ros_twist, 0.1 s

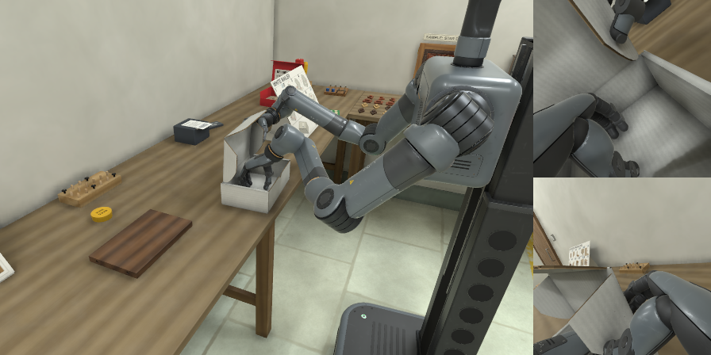R 629 -145 921, -16 83 -53, 96 26 11, 46, tips 17 14 124, 26 76 125, 6 77 125, -15 78 121. L 575 -61 799, 0 0 -100, -100 1 0, 44, tips 17 -17 123, 26 -77 125, 6 -77 124, -15 -77 121. Base. Camera 224 942 1395, 27 -84 -47, -95 -31 2

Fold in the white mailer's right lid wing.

right_twist: {linear: {x: 0.017, y: -0.088, z: 0.057}, angular: {x: 0.00, y: 0.00, z: 0.00}}
right_gripper: {position: 0.043}
right_thumb: {thumb_x: 0.000, thumb_y: 0.000, thumb_z: 0.000}
right_index: {index_x: 0.000, index_y: 0.000, index_z: 0.000}
right_middle: {middle_x: 0.000, middle_y: 0.000, middle_z: 0.000}
right_ring: {ring_x: 0.000, ring_y: 0.000, ring_z: 0.000}
left_twist: {linear: {x: 0.000, y: 0.000, z: 0.000}, angular: {x: 0.00, y: 0.00, z: 0.00}}
left_gripper: {position: 0.049}
left_thumb: {thumb_x: 0.000, thumb_y: 0.012, thumb_z: 0.007}
left_index: {index_x: 0.000, index_y: 0.000, index_z: 0.000}
left_middle: {middle_x: 0.000, middle_y: 0.000, middle_z: 0.000}
left_ring: {ring_x: 0.000, ring_y: 0.000, ring_z: 0.000}
cmd_vel: {linear: {x: 0.000, y: 0.000}, angular: {z: 0.00}}
